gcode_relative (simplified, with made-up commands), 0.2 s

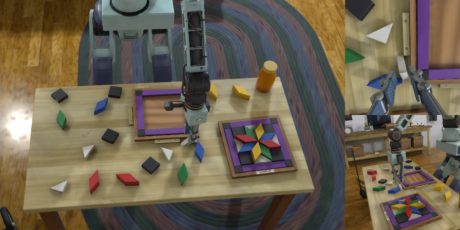R 535 184 62, 0 0 -100, -97 -23 0, 28. Base. Camera 1348 -12 1334, -57 9 -81, 10 99 4

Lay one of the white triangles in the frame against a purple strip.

G91 G1 X-0.7 Y-1.3 Z-10.7 A0.0 B0.0 C-1.2 S27.6
